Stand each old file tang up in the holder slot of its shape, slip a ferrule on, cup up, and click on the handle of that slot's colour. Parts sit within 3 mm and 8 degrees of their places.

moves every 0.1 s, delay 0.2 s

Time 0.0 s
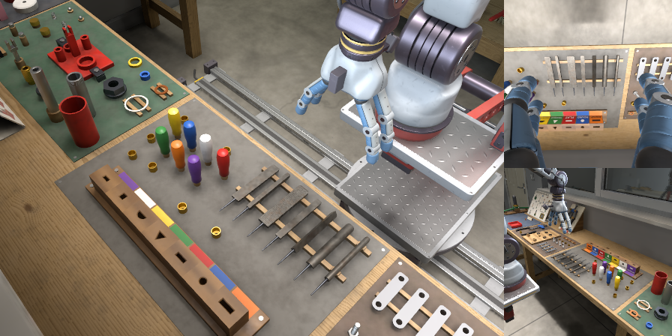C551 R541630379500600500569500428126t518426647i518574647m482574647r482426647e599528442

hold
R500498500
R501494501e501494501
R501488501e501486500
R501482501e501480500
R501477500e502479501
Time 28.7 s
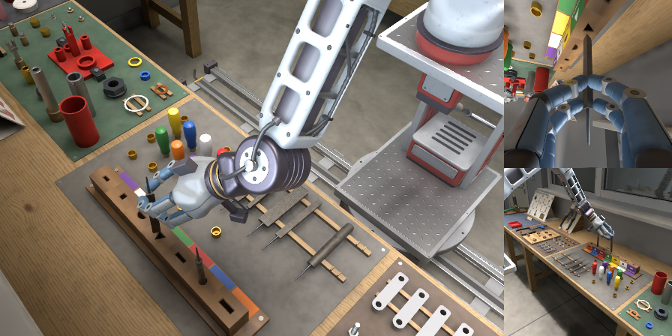C551 R464650355427564522472500404000t518494646i518507646m482514646r482486646e550538387

hold
hold
hold
hold
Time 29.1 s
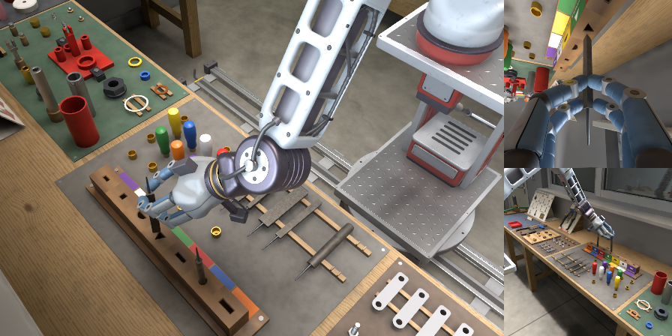C551 R464650355427564522472500404000t518494646i518507646m482514646r482486646e550538387

hold
hold
hold
hold
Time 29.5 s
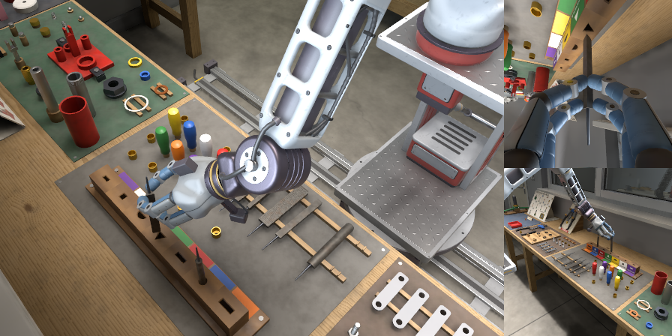C551 R464650355427564522472500404000t518494646i518507646m482514646r482486646e550538387

hold
hold
hold
hold
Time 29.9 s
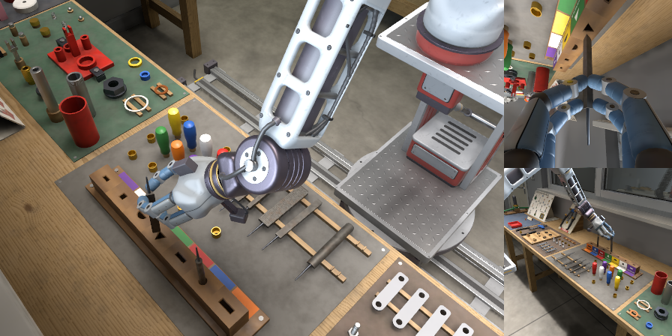C551 R464650355427564522472500404000t518494646i518507646m482514646r482486646e550538387

hold
hold
hold
hold
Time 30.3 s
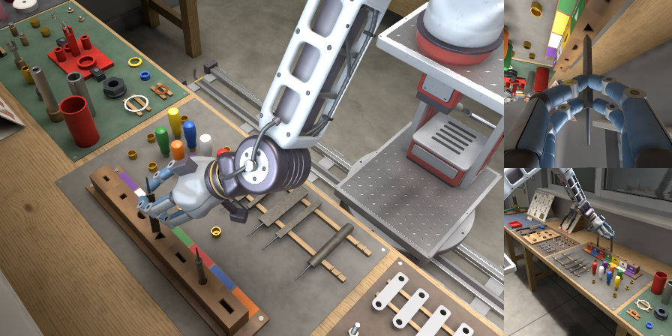C551 R464650355427564522472500404000t518494646i518507646m482514646r482486646e550538387

hold
hold
R501500499
R502501499500501501500
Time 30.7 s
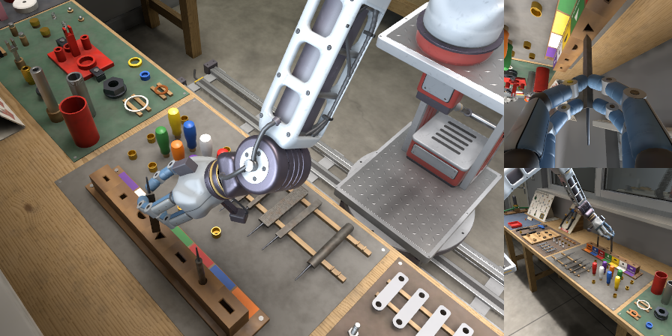C551 R464650355427564522472500404000t518494646i518507646m482514646r482486646e550538387

R503503498500502501500
R503504497500503500500
R503505497500503500500
R503507498500502500500
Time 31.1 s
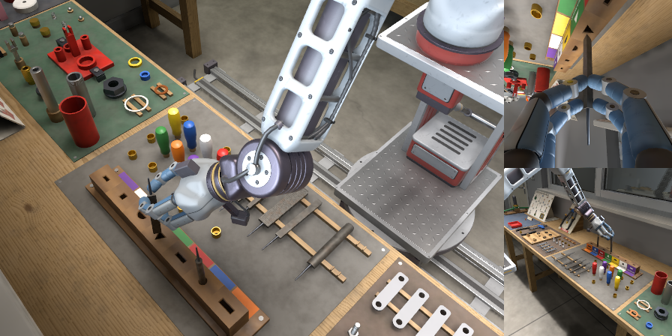C551 R465651355427564523470500405000t518494646i518507646m482514646r482486646e551540386

R502508499
R501506499
hold
R500501500
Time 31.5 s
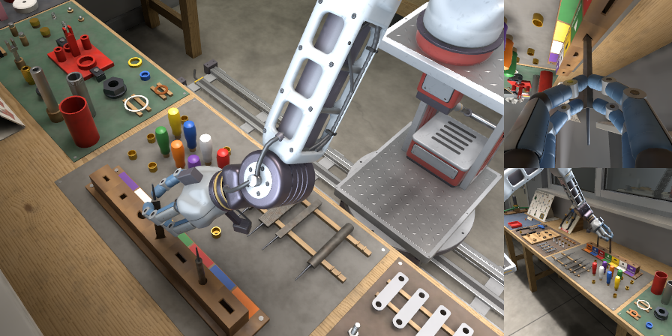C551 R466654354427564525467500405000t518494646i518507646m482514646r482486646e550542384

hold
R500500500
hold
hold
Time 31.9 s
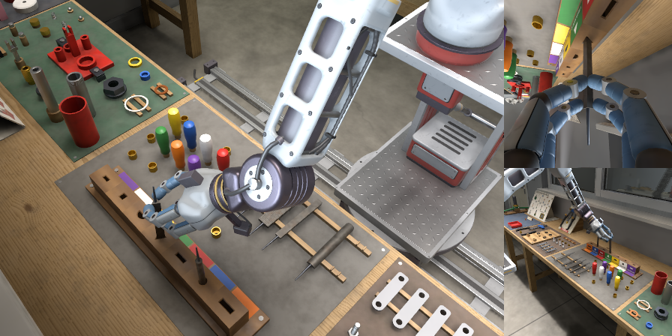C551 R466654354427564525468500405000t518494646i518507646m482514646r482486646e550542384

R499500500
R497502501
R495506502
R494510503
R495517502
R498522501i500497499m500496499
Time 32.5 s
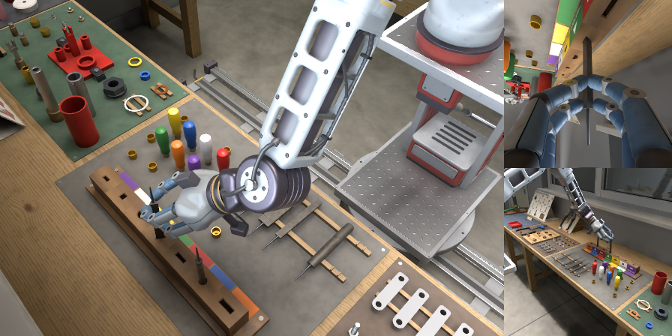C551 R464656355427564525467500405000t518494646i518507646m482514646r482486646e549543384

R499518500t500498500i500501499m500499499r500502499
R500511501t500491501i500508501m500503500r500497500
R500505500t500487501i500513501m500506500r500494500
Rt500489501m500506501
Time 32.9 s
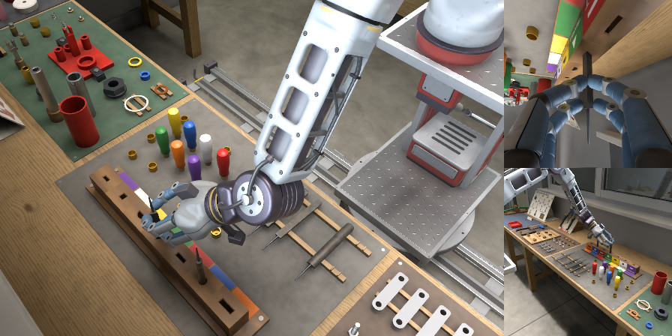C551 R463663355427564525467500405000t518492646i518508645m482514646r482485646e547549382

hold
Ri500503500
hold
hold
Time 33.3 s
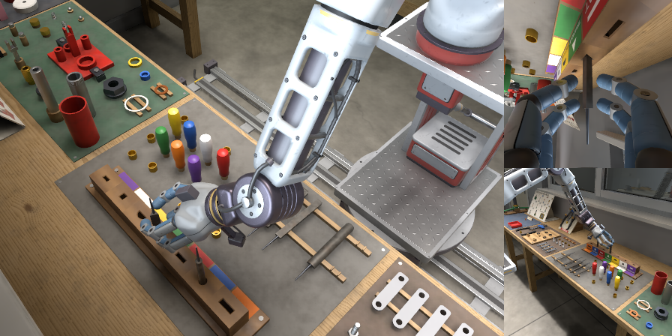C551 R463664355427564525468500405023t518480647i518519647m482520647r482480646e547550382

hold
hold
R505496500
R512492502501500499500t500499500i500501500m500501500r500499500
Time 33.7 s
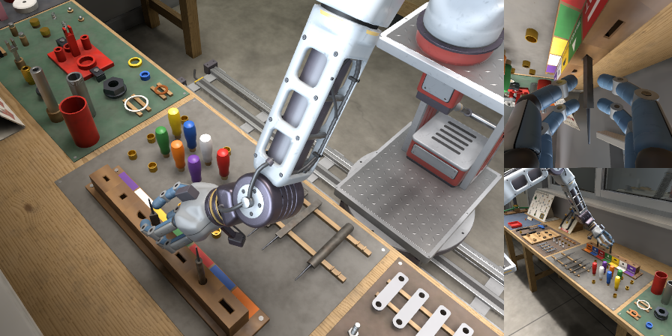C551 R463664355427564525468500405024t518480647i518520647m482520647r482480646e547550382

R525489510503500497500
R536489519505499496500
R545493529509498493500
R548500536513498490500
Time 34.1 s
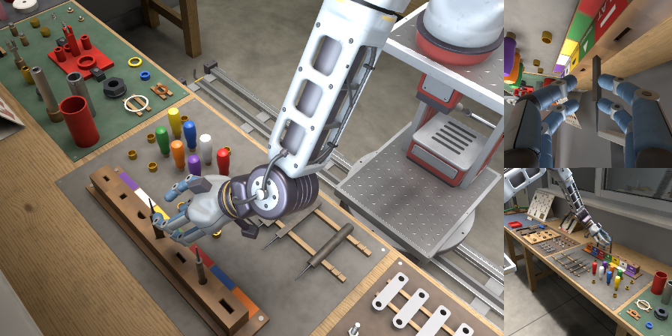C551 R471661358429565526468503405026t518479647i518521647m482521647r482479646e549546383

R551505536519497486500
R553508530525495481500
R552509520528495475500
R550510509528495470500
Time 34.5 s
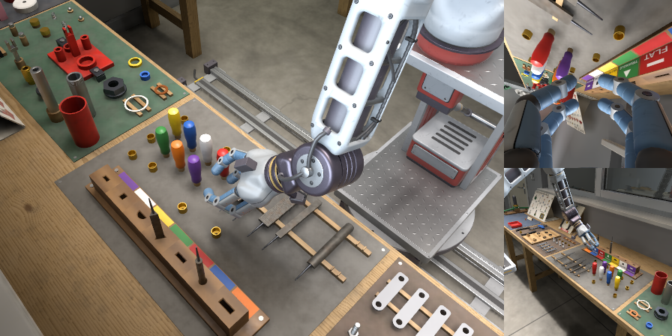C551 R493661373438569538476530408026t518479647i518521647m482521647r482479646e556536384

R545511497523494466500
R540511489517495463500
R535511480511496460500
R530511473504496457500
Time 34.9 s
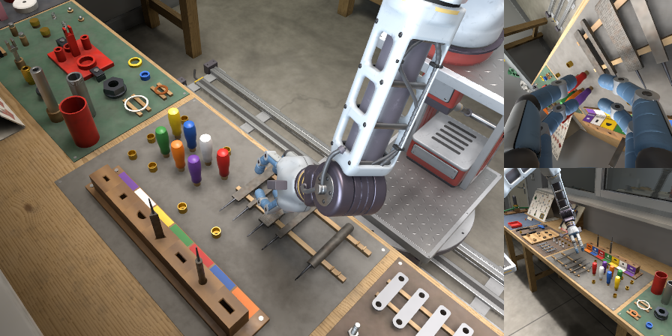C551 R514666376465572560506566425026t518479647i518521647m482521647r482479646e561539378

R524512469496495455500
R520515466490495455500
R516519463485495457500
R513521463482495462500
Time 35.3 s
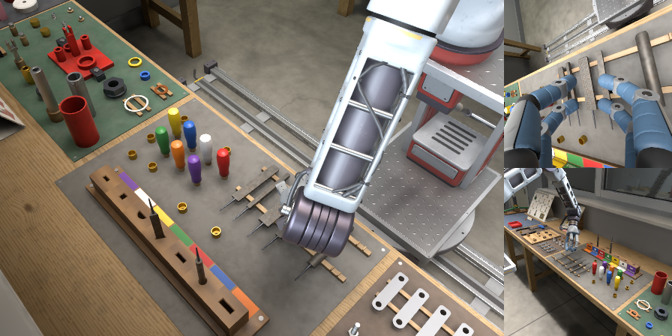C551 R529671363514579560554544429026t518479647i518521647m482521647r482479646e555551375

R508519472484497473500
R505515482489498483500
R502509491494499492500
R500504497498500497500
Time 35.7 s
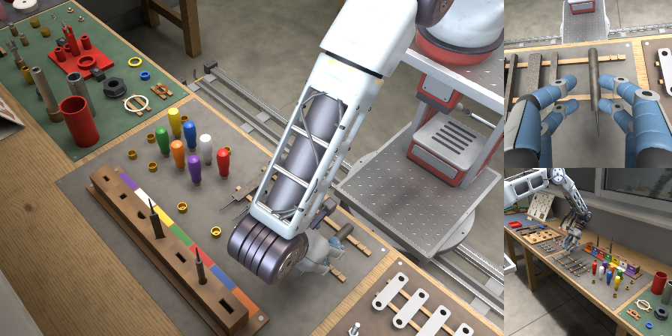C551 R533678351543578546569506427026t518479647i518521647m482521647r482479646e548562375

hold
hold
R500504499
R500510499500499500500
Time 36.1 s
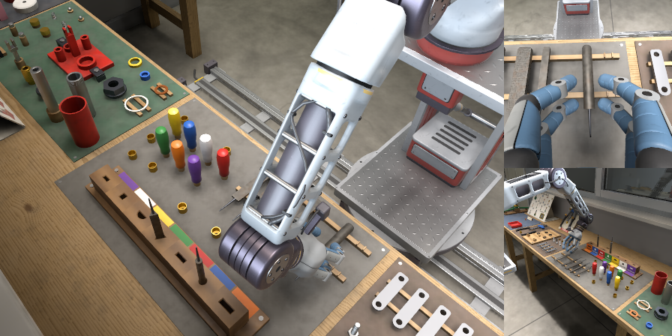C551 R534680350546577544569500428026t518479647i518521647m482521647r482479646e547566375

R500516499
R500519500500499501500t500502500i500498500m500498500r500501500
R500517500500499501500t500506500i500495500m500494500r500505500
R500509499
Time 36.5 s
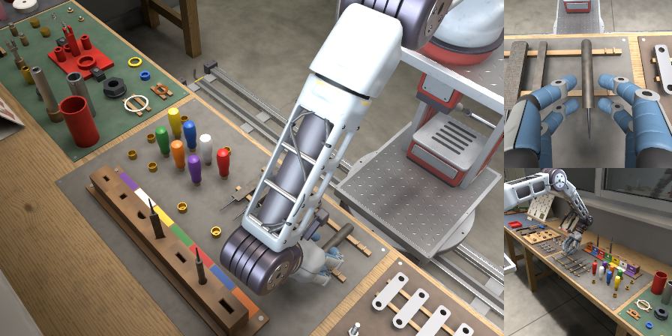C551 R534685350546577545570500428026t518479647i518521647m482521647r482479646e546570374

R500504500t500506500i500495500m500494500r500505500
Rt500506500i500495500m500494500r500505500
Rt500506500i500495500m500499500r500499500
Rt500506500i500495500r500499500
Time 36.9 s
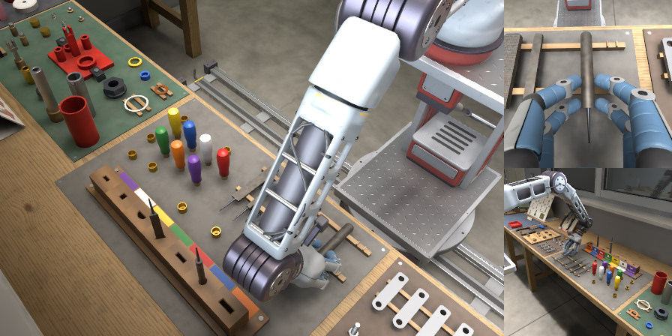C551 R534688349545577545570500429013t518486647i518516647m482517647r482483647e546573373

Rt500506500i500495500
Rt500505500i500495500
Ri500495500
Rt500501499i500499499m500498499r500502499
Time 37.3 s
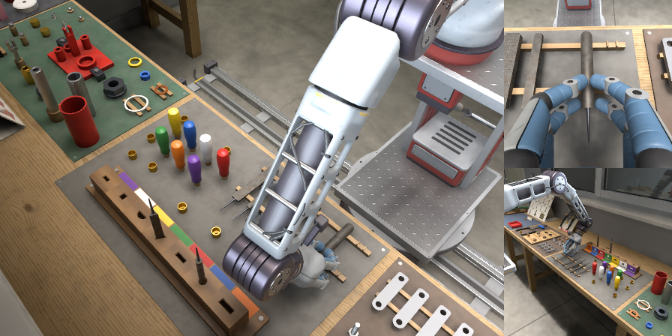C551 R534688349545577545570500429000t518494647i518510647m482517647r482482647e546573373

Rt500505498i500494497m500492498r500507498
Rt500510495i500487494m500485495r500514495
Rt500508496i500489495m500487495r500512496
Rt500502498i500496498m500494498r500504498
Rt500502499r500504499
Rt500502499
hold
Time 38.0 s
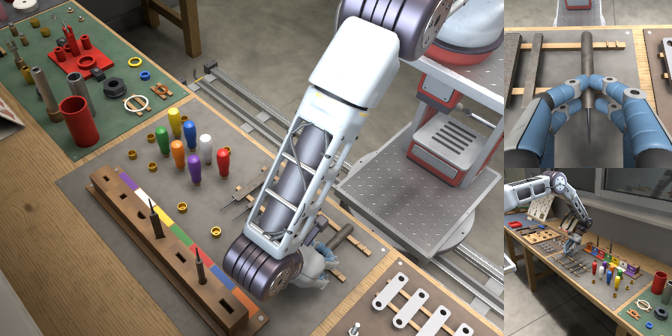C551 R534688349545577545570500429000t518495646i518508646m482516646r482484646e546573373

hold
R500500501500500501500i500497499
R501498501498500502500
R502492502495500505500
R503485503491500509500
R505479505487500513500
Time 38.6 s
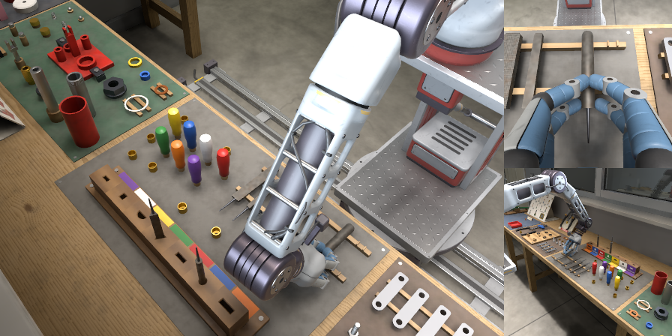C551 R534688349544578544571500429000t518495646i518508646m482516646r482483647e546571373

R507476508485500515500
R510476510484500516500
R511478512483500516500
R513479514483500515500
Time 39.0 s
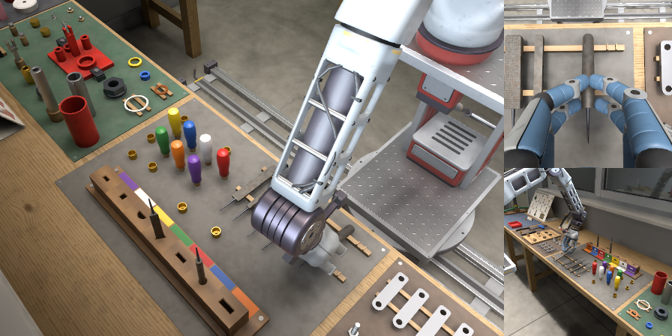C551 R536681351529591529570500429000t518495646i518508646m482516646r482483647e552549378

R514481515483500515500
R515483517484501514500
R516485518484501513500
R517488519485501514500
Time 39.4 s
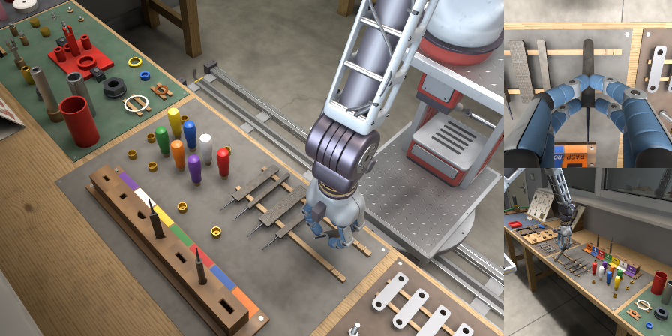C551 R541672357507600504571498429000t518495646i518508646m482516646r482483647e562527388

R518490518486501515500
R518491516488500515500
R515492512490500514500
R506491506492500511500
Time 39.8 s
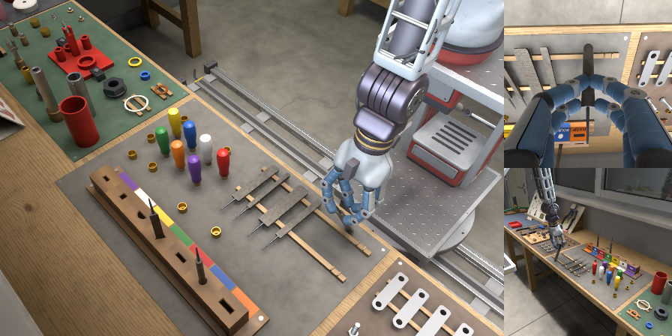C551 R548667364486597481570497429000t518495646i518508646m482516646r482483647e570515396

R497489499494500508500
R486487490496500506500
R477484483496500505500
R468482477494501505500
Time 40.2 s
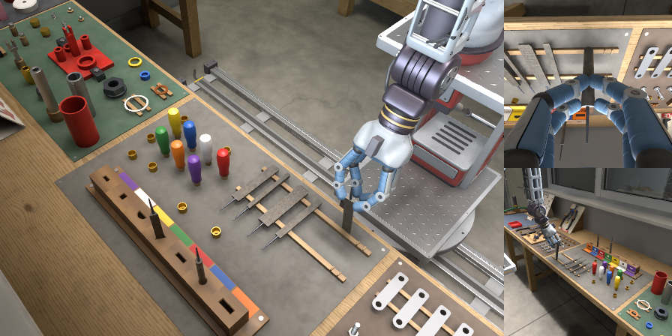C551 R550662367470590469570499429000t518495646i518508646m482516646r482483647e575513396

R463482473493501507500
R457485469493500508500
R454487467492500509500
R453490466491500509500
